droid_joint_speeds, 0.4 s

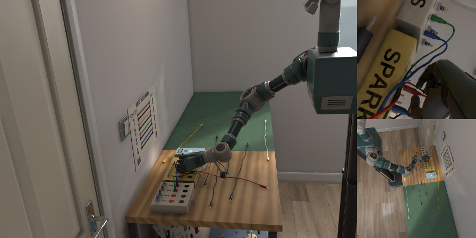R joints 55 18 -102 72 153 57 -142, 666 -33 72, 77 -54 -35, 58 82 0, 5, tips 17 33 106, 18 62 108, 7 43 74, -10 40 63, -21 39 59. Torso joints 875. Base. Camera 318 1413 851, 21 -91 -34, -98 -20 -8

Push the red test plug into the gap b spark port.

[0.02, 0.03, 0.02, 0.05, 0.03, -0.01, 0.00, 0.96, 0.000, 0.003, 0.000, 0.000, 0.000, 0.000, 0.000, 0.000, 0.000, 0.000, 0.000, 0.006, 0.000, 0.000, 0.000, 0.000, 0.000, 0.000, 0.000]
